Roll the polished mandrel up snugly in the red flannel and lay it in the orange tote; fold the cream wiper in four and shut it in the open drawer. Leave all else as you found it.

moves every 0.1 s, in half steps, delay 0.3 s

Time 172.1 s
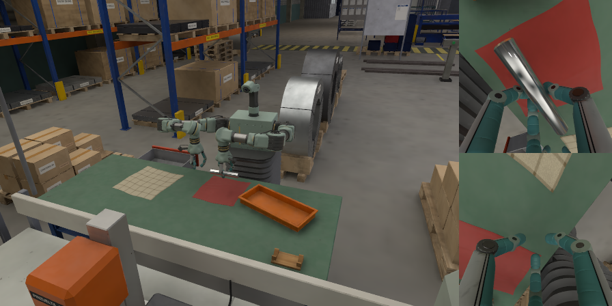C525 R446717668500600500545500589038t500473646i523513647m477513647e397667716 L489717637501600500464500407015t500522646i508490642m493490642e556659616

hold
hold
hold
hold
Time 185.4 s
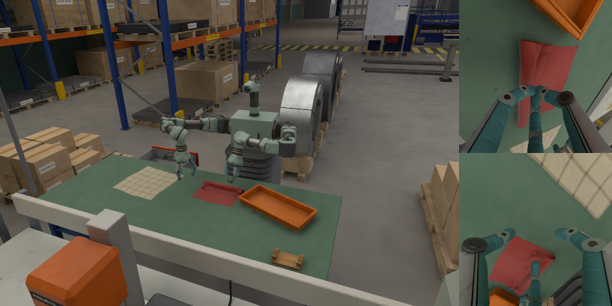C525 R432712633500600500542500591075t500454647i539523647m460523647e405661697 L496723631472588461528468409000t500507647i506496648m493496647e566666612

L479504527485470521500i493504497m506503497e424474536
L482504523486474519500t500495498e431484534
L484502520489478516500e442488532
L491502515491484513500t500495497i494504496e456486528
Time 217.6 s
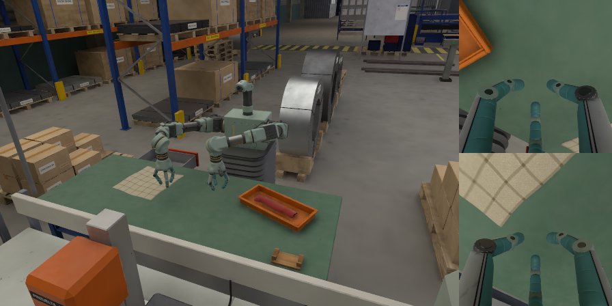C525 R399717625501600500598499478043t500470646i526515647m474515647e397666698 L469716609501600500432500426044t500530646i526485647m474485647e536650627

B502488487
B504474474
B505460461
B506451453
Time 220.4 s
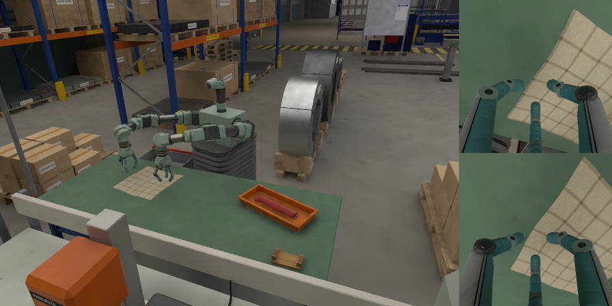C525 R339728678500600500587500451043t500470646i526515647m474515647e355674747 L402727643500600500414500449044t500530646i526485647m474485647e472658640

R504520500i495497500 L503520501i496503500
Rt500504500m505498500 L501508502t500496500i495503500m504503500
R504504500t500504500i496497500m504498500 Lt500496500i495503500m504502500
R504504500t500504500i496497500m504498500 L500502500t500496500i495503500m504502500
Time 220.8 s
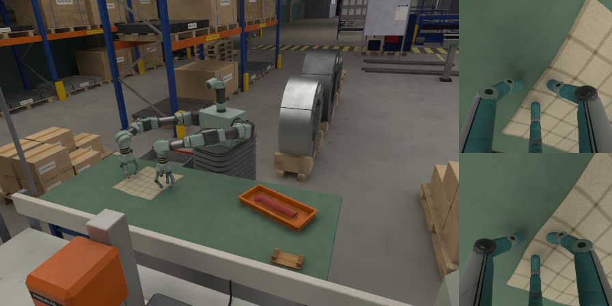C525 R339736679501600500587500450040t500472646i524514647m476514647e354678748 L402736643500600500413500450040t500528646i525486647m476486647e472662639

R504502500t500504500i496497500m504498500 L500502500t500496500i495503500m504502500
R504502500t500504500i496498500m504498500 L499502503t500496500i495503500
R504502500t500504500i496498500m503498500 Lt500496501i495503500m503502501
R504502500t500504500i496498500m503498500 L499502503t500496501i495503500m503502501
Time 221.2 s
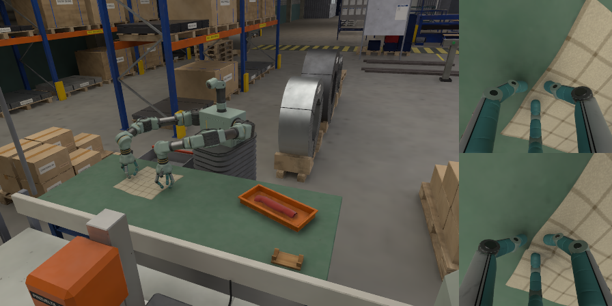C525 R339736678501600500587499450029t500477646i519511646m481511646e355678747 L402736643500600500413500450029t500524646i519489647m480489646e471662639

R506502498t500504500i497498500m503498500 Lt500496501i495503500m503502501
Rt500504501i497498501m503498501 L501502502t500495500i495503500m504502500
R506502498t500504501i497498501m503498501 L501502502t500494500i495503500m504502500
Rt500505500i497498501m503498501 L501502502t500494500i495503500m505502500
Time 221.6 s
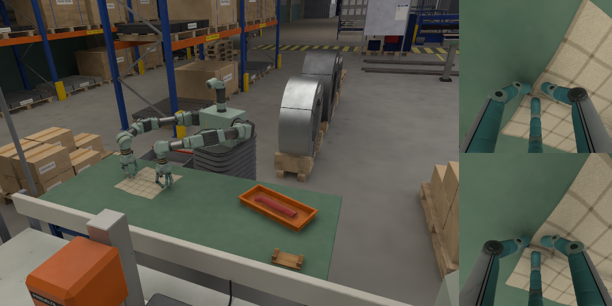C525 R340736678501600500587499450019t500482646i515509646m485509646e355679747 L401736644500600500413500450019t500518647i513492647m484491647e470662640

R506502498t500506499i496498500m504498500 L501502502t500495500i494503499m504502500
Rt500506499i496498500m504497500 L501502502t500494500i494503499m505502500
R504502500t500505500i496498500m504497500 L499502503t500494500i494504499m505502500
R504504500t500505500i495498500m504497500 Lt500494500i493504499m505503500
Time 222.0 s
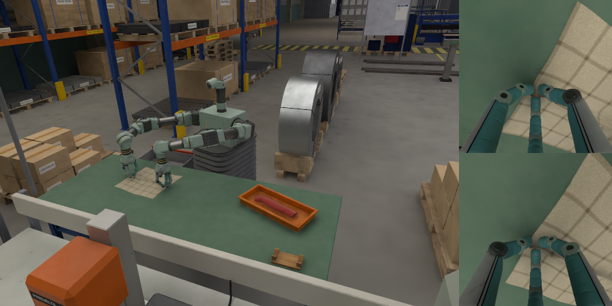C525 R340736678500600500587499450010t500487647i511506646m489507646e355678747 L401736644500600500413500450008t500512647i509495648m488493647e470662640

R504504500t500506499i494498499m500499499 Lt500493499i497502498m502501499
Rt500507496i493497496m507496496 L501506502t500492499
Rt500517490i480489487m520488487 Lt500487493i482510489m516509491
Rt500525483i471483475m531482476 Lt500479486i470517478m528516480
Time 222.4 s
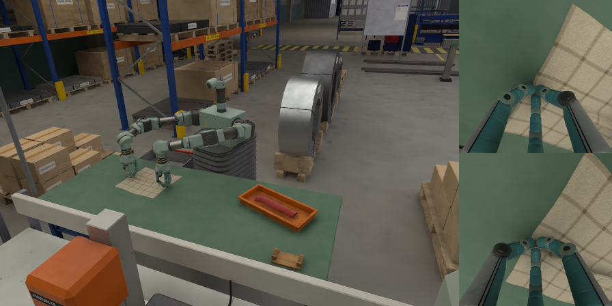C525 R341735677500600500587500450006t500490648i510504648m490506648e355678747 L401735644500600499414500450003t500508648i508496649m489494648e470662641

Rt500526482i469483472m533481472 Lt500473479i463521467m536522470
Rt500525483i469484473 Lm535521470
R504496502m532481473 L503498501
R504490502 L503492501
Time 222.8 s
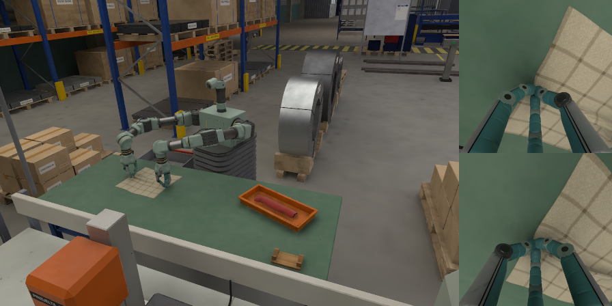C525 R341736677500600500587500450000t500494646i507502646m491505646e355679746 L400736644500600500414500450000t500504647i507498648m490494647e469662641

R503478501 L504480500
R503466501 L506468501
R504460502 L506460501
R504462502 L504462502
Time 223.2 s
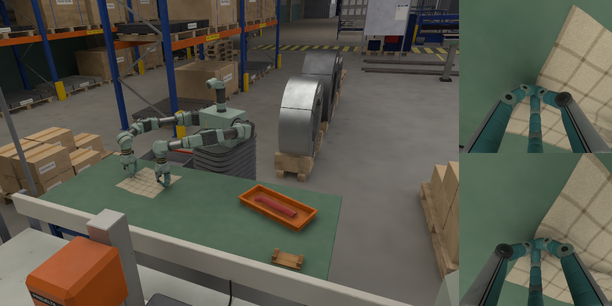C525 R341735677501600500587500450000t500494646i507502646m491505646e355678747 L400735644500600500413500450000t500504647i507498648m490494647e469662641

R504474502 L503472501
R503486501
hold
hold
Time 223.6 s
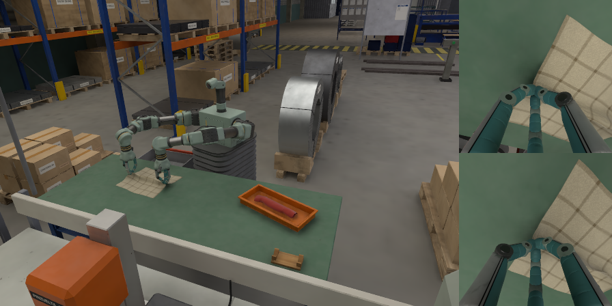C525 R341729677500600500587500450000t500494646i507502646m491505646e355674747 L400729644500600500414500450000t500504647i507498648m490494647e470658641

hold
R504470500498500501500 L506472501
R504444495497498502500 L507446500
R506418491 L509418499498498504500
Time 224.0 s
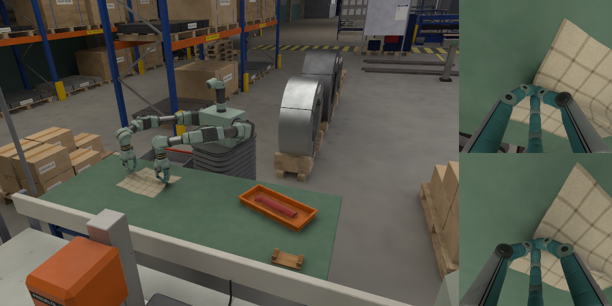C525 R341729677500600500587500450000t500494646i507502646m491505646e355674747 L400728644500600500413500450000t500504647i507498648m490494647e470658641

R509406487497496502500 L513408499497496502500
R512402478493492504500 L519404497493492504500
R513404468490488506500 L526406493489488505500
R517414456485482507500 L534412490484482508500
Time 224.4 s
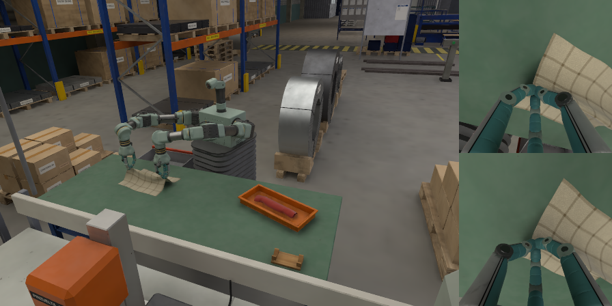C525 R341717676500600498587500451000t500494646i507502646m491505646e356667746 L401717644499600498414498449000t500504647i507498648m490494647e472650642

R522420446481480507500 L540420489481478507500
R525436439478478509500 L545436488479476508500
R526450436477476508500 L545452488478476507500
R524470437477476508500 L540472489477478505500t500474481
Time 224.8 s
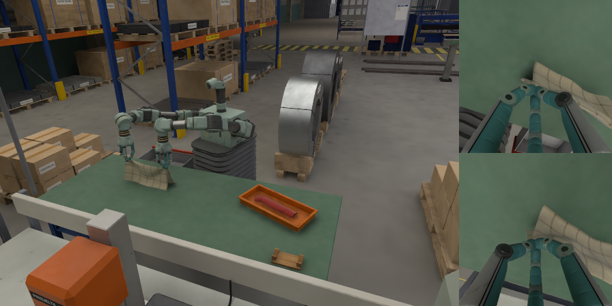C525 R344701668496599490592499460000t500494646i507502646m491505646e360658742 L406701642496599489420490441000t500504647i507498648m490494647e479639643

R527484438475478506500 L537486491477478505500
R525496439476478503500 L534496490476478503500
R527500438476478503500 L534498490476478503500
R527500438476478503500 L537500491476478503500
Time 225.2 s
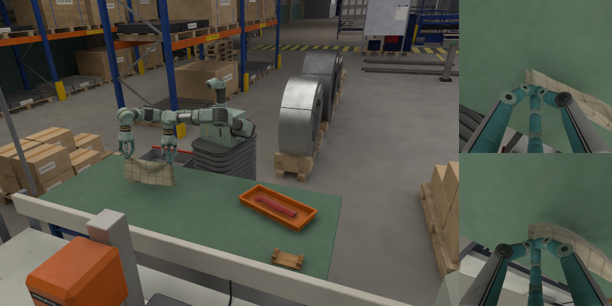C525 R348694656494597475597499474000t500494646i507502646m492505646e362657738 L413694640495597475429478433000t500504647i507498648m490494647e486632644

R528500440474478504500 L537500491477478505500
R528500442476478503500 L535500492479478504500
R525500446479480504500 L531500492479480504500
R520498457483484503500 L525498494482484502500
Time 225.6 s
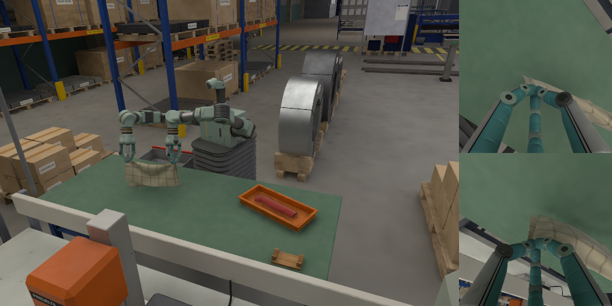C525 R352695644497592460599498488000t500494646i507502646m491505646e362662735 L419695637497592460440466428000t500504647i507498648m490494647e489628645

R515498467486488504500 L520498494487488501500
hold
R506498494496498500500 L507498500
hold
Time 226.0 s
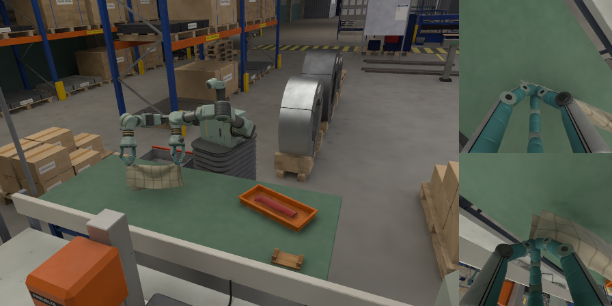C525 R356695635500587450600499499000t500494646i507502646m491505646e364666731 L424695636500586450448457426000t500504647i507498648m490494647e489626647

hold
hold
hold
hold
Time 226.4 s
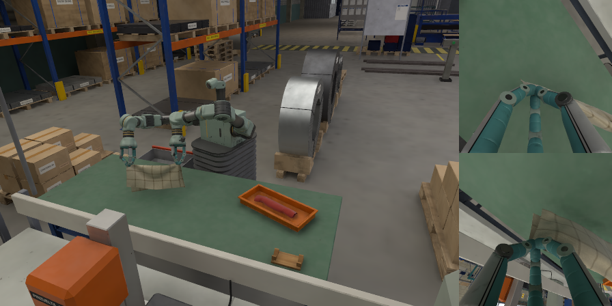C525 R356695634501586448600499500000t500494646i507502646m491505646e363667731 L424695635501586449449456426000t500504647i507498648m490494647e489625647

hold
hold
hold
hold
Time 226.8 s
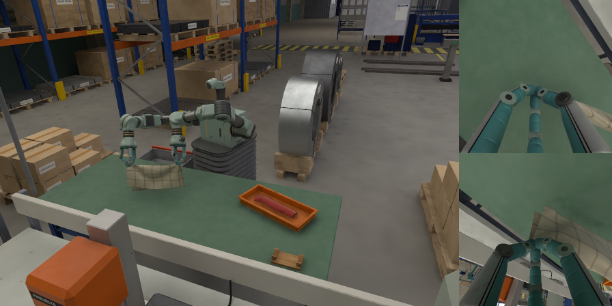C525 R356695634501586448600499500000t500494646i507502646m491505646e363667731 L424695635501586449449456426000t500504647i507498648m490494647e489625647

hold
hold
R504498502 L502500503
R504506510507500500500 L502508511506500501500
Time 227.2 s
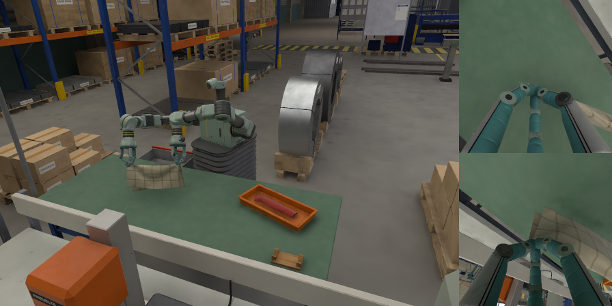C525 R356695634501586448600499500000t500494646i507502646m491505646e363667731 L424695635501586449449456426000t500504647i507498648m490494647e489625647

R503518519513500501500 L503518519513500501500
R504524528517498501500 L503526527517500501500
R502526534519500500500 L504528533519500500500
R503526543516500499500 L502528541516500499500
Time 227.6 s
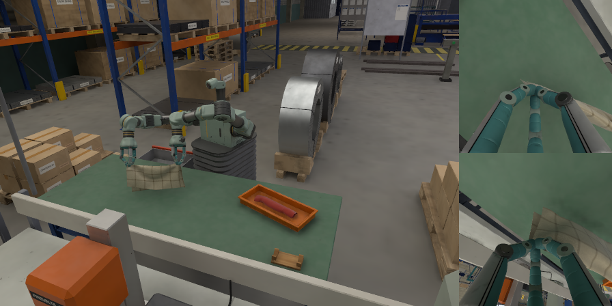C525 R356696636501587451600499500000t500494646i507502646m491505646e364666731 L424696637501587451449458424000t500504647i507498648m490494647e489627646

R501526551514500500500 L501526551514500500500
R502526563510500501500 L501526561510500501500
R502526567507500500500 L502526567507500500500
R502528570506500498500 L502526570507500500500
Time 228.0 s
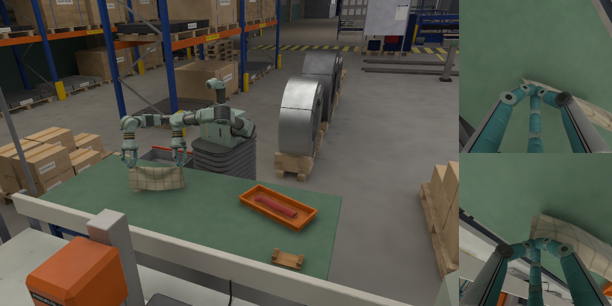C525 R356702643501592461600499500000t500494646i507502646m491505646e362666734 L424702644501592461449467421000t500504647i507498648m490494647e488630644

R502530570506500498500 L502528570
R501534566e476532548 L501536566
R503540562503500501500 L502544560503500501500
R503546557 L502546556
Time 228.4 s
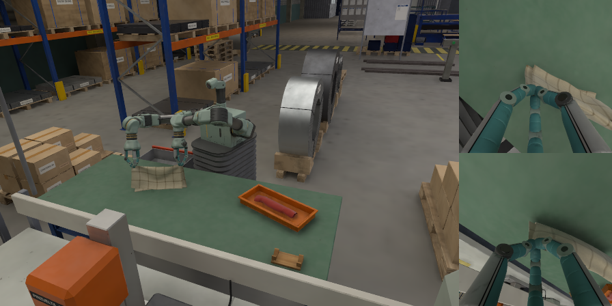C525 R356707655501593465600499500000t500494646i507502646m491505646e356670744 L424707656500594465450470419000t500504647i507498648m490494647e483633645

R504550554 L504550554
R503550553 L504550554
R503552553 L503552553
R503550553 L503552553
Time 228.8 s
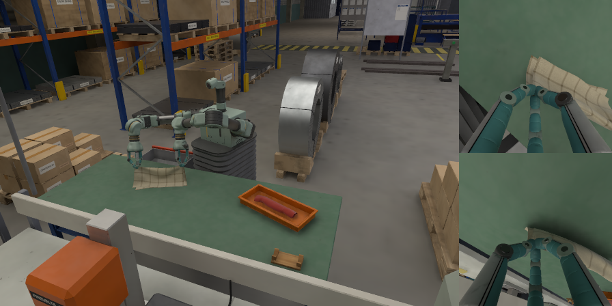C525 R356716666500594465600499500000t500494646i507502646m491505646e352676755 L424716667500594466450471419000t500504647i507498648m490494647e476638646

R503550553 L504552552
R503548550 L504550552
R502544548 L502544548
R502532541 L502534541
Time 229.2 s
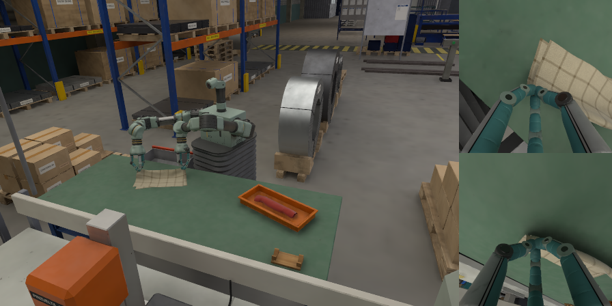C525 R356726675500594465600499500000t500494646i507502646m491505646e350682765 L424726677500594466450471419000t500504647i507498648m490494647e468644649

R502520534i470485474 L502522534i465519468m534520471
R504510521t500515489i479490483m523487482 L504510521t500484488i475513479m525515481
Rt500497498i497501496m505497495 Lt500504497i495501493m506504494
Rt500485501i511509501m491505500 L502498503t500517500i511492498m492496499
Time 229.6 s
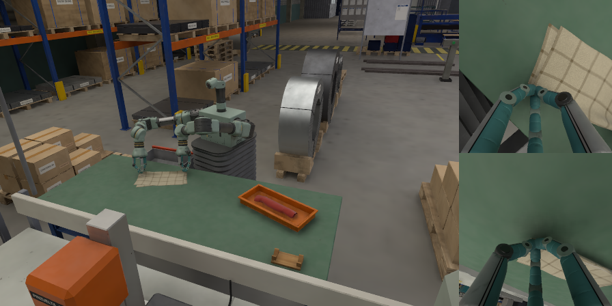C525 R356733683500594466600499500000t500494646i507502646m491505646e349687773 L424733684500594466450471419000t500504647i507498648m490494647e461649653

R503498501t500483502i514511502m489507501 L503498501t500517500i514489500m489493500
Rt500484502i515511503m487508502 Lt500517501i515488501m488492501
Rt500494500i507505501m493504501 Lt500506500i508494501m493496501
Ri502501500m498501500 Lt500501500i502499500m498499500
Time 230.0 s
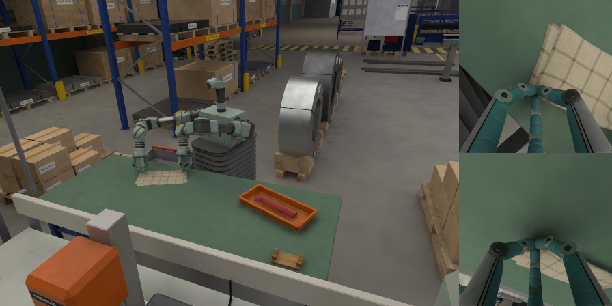C525 R356734684500594466600499500017t500482646i513508646m486508646e349687774 L424733686500594466450471419017t500518646i513493645m486492646e460650653

Rt500502500
R504496502 L502498503
R503496505 Lt500499500
hold
hold
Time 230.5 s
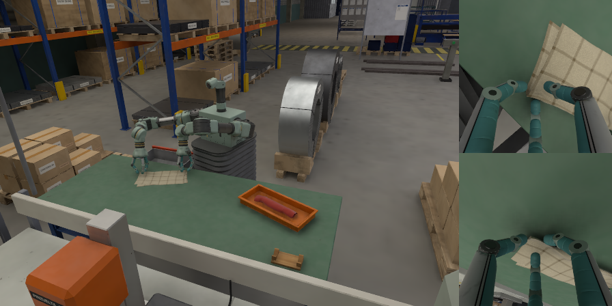C525 R356734685501594466600499500031t500476646i520512647m479512647e349687774 L424734686500594466450471419032t500524646i520488646m479488646e460650653

hold
hold
R503480501 L504480502
R505462504500498500500t500496500i503502500m497502500 L502462503t500505500i504498500m496498500
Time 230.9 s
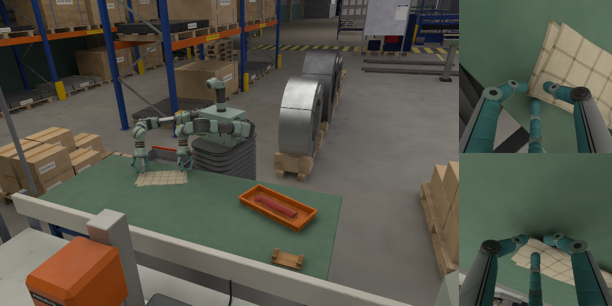C525 R356734685501594466600499500031t500477647i520512647m479512647e349687775 L423734686500594466450471419031t500523646i520488646m479488646e460650654

R512438504503494501500t500493500i506503500m495503500 L493440497503496501500t500507500i506497500m495497500
R523430507507490503500i505503500m495503500 L480432487506490501500
R544442506512480504500 L455442462512480504500
R564464504519470504500 L432464441518470505500
R575480502523464507500 L418480426523464507500
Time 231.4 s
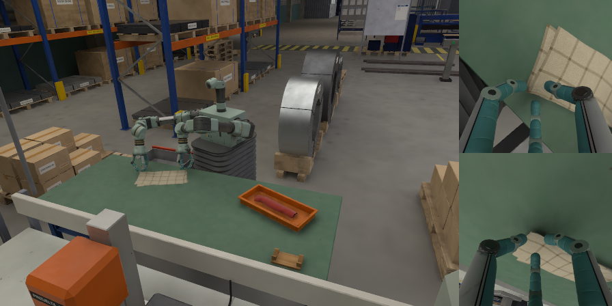C525 R356727686501594466600499502039t500472647i524514647m476513647e349682774 L423727686501594467451471418039t500528646i524487646m476486646e463644654

R579484502524462508500 L414486424523462507500
R580484504524462508500 L415484421524462508500
R580484506525464506500 L417484425523464509500
R574484505522466505500 L423486430521466508500
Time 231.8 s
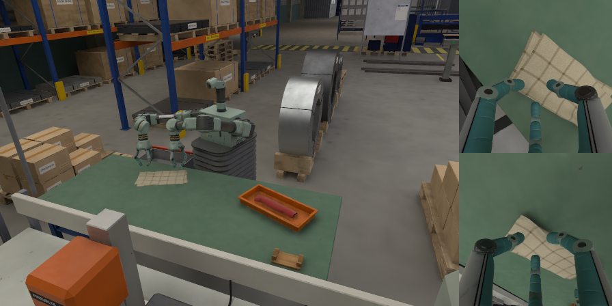C525 R367721687503597478598502520043t500470647i526515647m474515647e350675766 L410720676503598478468480407043t500530646i526485646m474485646e465647650

R566486503519470504500 L431488439519470507500
R553488502515476505500 L446490451515474505500
R542492502514482503500 L459492462510480505500
R527494502508488502500 L477492479
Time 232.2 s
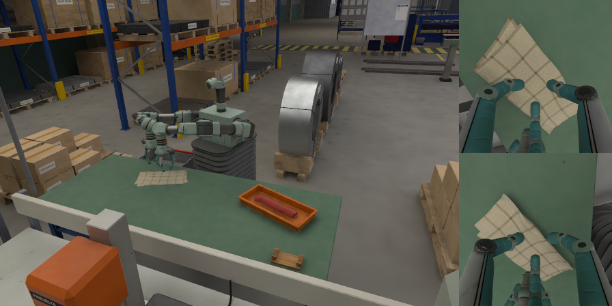C525 R381718688502600493591501541043t500470647i526515647m474515647e353668755 L395718663502600493490494401043t500530646i526485646m475485646e462653651

L492494491
hold
hold
hold
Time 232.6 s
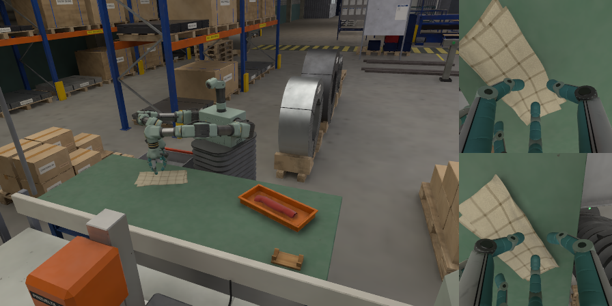C525 R387717689500600500586500551043t500470647i526515647m474515647e355666750 L388717656500600500501500400043t500530646i526485646m474485646e458656653

hold
hold
hold
R502498499
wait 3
R504516495 L505518497500498500500
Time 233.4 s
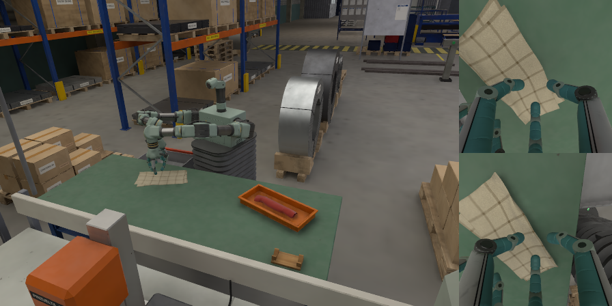C525 R387717689500600500586500551043t500470647i526515647m474515647e355666750 L388717656500600500501500400043t500530646i526485646m474485646e459655653

R504538491500498500500 L507540493
R504558488 L510560489500496500500
R503564486500498500500 L510564489
R504560491498498501500 L509560492
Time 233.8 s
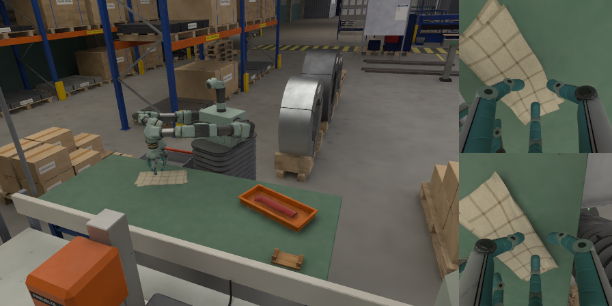C525 R387720688500600500586500552043t500470647i526515647m474515647e355668749 L388720656500600500502500400043t500530646i526485646m474485646e459657652

R503552493 L507552496
R503540498 L504540500
R503532501 L506532501
R503518501 L504518502
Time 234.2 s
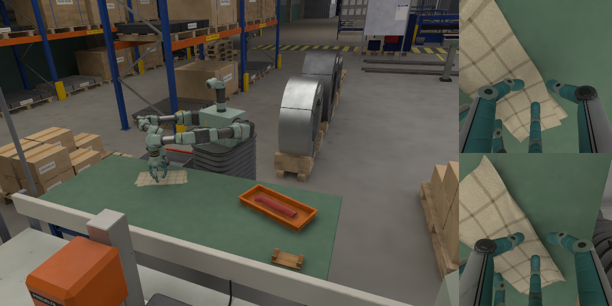C525 R387732686500600500585500553043t500470647i526515647m474515647e354675748 L389732654500600500503500400043t500530646i526485646m474485646e459664649

L504508500
hold
Rt500504500i496498500m503498500 Lt500496500i497501500m503502500
Rt500505500i496497500m504498500 L503502501
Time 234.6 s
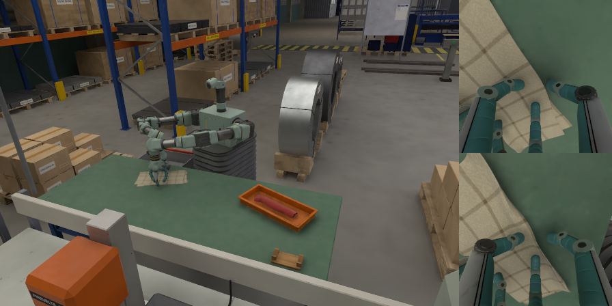C525 R387736686500600499585500553043t500470647i526515647m475515646e354678748 L389736654500600499503499400043t500530646i526486646m474485646e459667649

Ri496497500 Lt500496500m503502500
R503502501t500505500i496497500m504498500 Lt500496500i497502501m503502501
Rt500505500i496497500 Lt500496500m503502501
Ri495498500m504498500 Lt500496500i497502500m503502500
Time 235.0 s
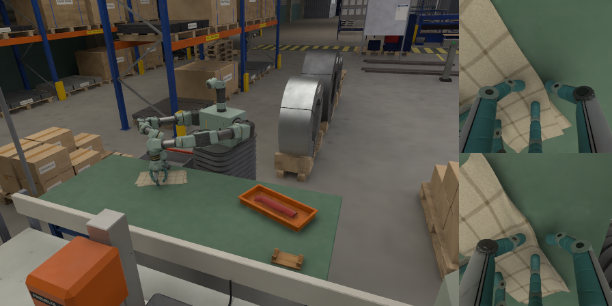C525 R387736685500600499585501553036t500474646i522513647m477513646e354678748 L389736654500600500503500400038t500526646i524486646m477486646e459667649

Rt500505500i495498500 Lt500496500i496502500m504503500
Rt500505500i495498500m504499500 Lt500496500i496502500m504504500
Rt500505500i495497500m504499500 Lt500496500i496503500
Rt500505500i495497500m504499500 Lt500496500i496503500m504504500
